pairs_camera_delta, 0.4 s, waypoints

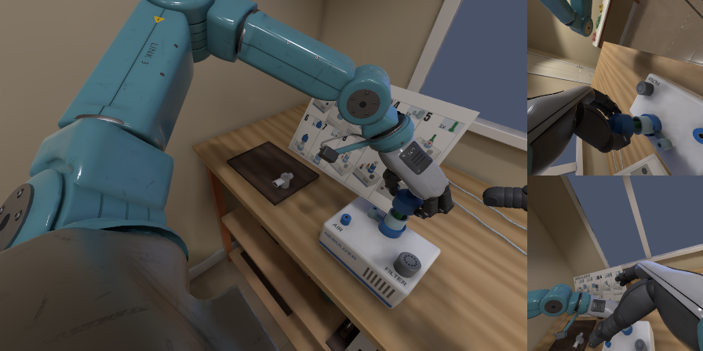R 238 -5 200, -47 -21 86, 85 -38 37, 96, tips 15 -12 123, 21 106 124, 4 106 125. L 265 44 416, 36 47 80, -60 -54 59, 36, tips 15 -21 124, 24 -72 126, 6 -72 125. Base. Head 53 42. Camera 493, 0 -74 -67

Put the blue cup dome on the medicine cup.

R: position x=+0 y=+0 z=+0 | L: position x=-1 y=+2 z=+2 rotation rx=-1.3 ry=-0.5 rz=+0.8 grip=-15 thumb thumb_x=+3 thumb_y=-35 thumb_z=-12 index index_x=-2 index_y=+18 index_z=-5 middle middle_x=+0 middle_y=+16 middle_z=-6 | base forward=+0 left=+0 turn_left=+0.0
